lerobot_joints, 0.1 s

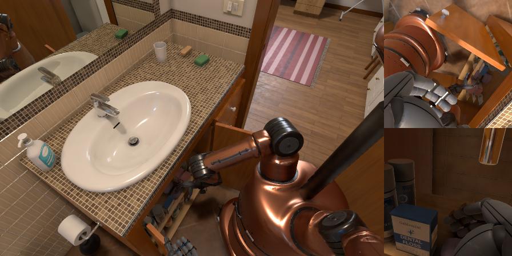R joints 11 107 -34 95 1 -86 70, 410 -259 90, 59 42 -69, 65 -75 10, 59, tips 13 3 105, 17 75 105, 4 75 105, -10 77 102. L joints 18 23 29 93 4 66 131, 485 76 649, 30 -87 -38, 46 -22 86, 30, tips 13 -18 104, 17 -60 105, 4 -61 106, -10 -61 102. Torso joints 16. Camera 462 198 1249, -15 -61 -78, -97 25 -1
{"right_j1.pos": 10.6, "right_j2.pos": 107.2, "right_j3.pos": -34.3, "right_j4.pos": 95.4, "right_j5.pos": 1.2, "right_j6.pos": -85.5, "right_j7.pos": 70.3, "right_grip.pos": 74, "right_thumb_x.pos": 12.7, "right_thumb_y.pos": 3.3, "right_thumb_z.pos": 104.5, "right_index_x.pos": 17.4, "right_index_y.pos": 75.1, "right_index_z.pos": 105.4, "right_middle_x.pos": 3.5, "right_middle_y.pos": 75.5, "right_middle_z.pos": 105.2, "right_ring_x.pos": -10.1, "right_ring_y.pos": 76.7, "right_ring_z.pos": 102.0, "left_j1.pos": 17.8, "left_j2.pos": 23.4, "left_j3.pos": 29.4, "left_j4.pos": 92.7, "left_j5.pos": 3.8, "left_j6.pos": 66.0, "left_j7.pos": 130.8, "left_grip.pos": 37, "left_thumb_x.pos": 12.6, "left_thumb_y.pos": -18.0, "left_thumb_z.pos": 104.4, "left_index_x.pos": 17.4, "left_index_y.pos": -60.3, "left_index_z.pos": 105.4, "left_middle_x.pos": 3.6, "left_middle_y.pos": -60.9, "left_middle_z.pos": 105.7, "left_ring_x.pos": -10.3, "left_ring_y.pos": -61.1, "left_ring_z.pos": 102.1, "t1.pos": 15.7}

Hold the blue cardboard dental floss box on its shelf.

{"right_j1.pos": 13.1, "right_j2.pos": 107.5, "right_j3.pos": -35.1, "right_j4.pos": 88.5, "right_j5.pos": 0.4, "right_j6.pos": -80.0, "right_j7.pos": 70.1, "right_grip.pos": 74, "right_thumb_x.pos": 12.7, "right_thumb_y.pos": 3.0, "right_thumb_z.pos": 104.5, "right_index_x.pos": 17.4, "right_index_y.pos": 74.4, "right_index_z.pos": 105.4, "right_middle_x.pos": 3.5, "right_middle_y.pos": 76.1, "right_middle_z.pos": 105.2, "right_ring_x.pos": -10.1, "right_ring_y.pos": 76.1, "right_ring_z.pos": 102.0, "left_j1.pos": 17.8, "left_j2.pos": 23.5, "left_j3.pos": 29.4, "left_j4.pos": 92.7, "left_j5.pos": 3.8, "left_j6.pos": 66.0, "left_j7.pos": 130.9, "left_grip.pos": 37, "left_thumb_x.pos": 12.6, "left_thumb_y.pos": -18.2, "left_thumb_z.pos": 104.9, "left_index_x.pos": 17.4, "left_index_y.pos": -60.5, "left_index_z.pos": 105.5, "left_middle_x.pos": 3.6, "left_middle_y.pos": -60.9, "left_middle_z.pos": 105.7, "left_ring_x.pos": -10.3, "left_ring_y.pos": -61.0, "left_ring_z.pos": 102.1, "t1.pos": 16.1}
